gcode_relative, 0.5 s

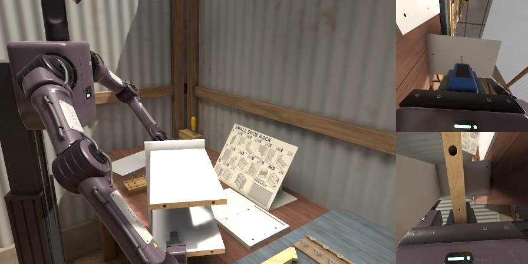R 402 -366 171, -1 100 0, 0 0 -100, 16. L 433 134 173, 2 -100 0, 0 0 100, 42. Base. Camera 371 -1055 711, 13 94 -31, 99 -14 1

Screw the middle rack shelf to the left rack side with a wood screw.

T1 G91 G1 X0.0 Y0.0 Z0.0 A0.0 B0.0 C0.0 S0.0
T2 G91 G1 X1.8 Y-12.1 Z0.7 A0.2 B0.1 C0.0 S31.9
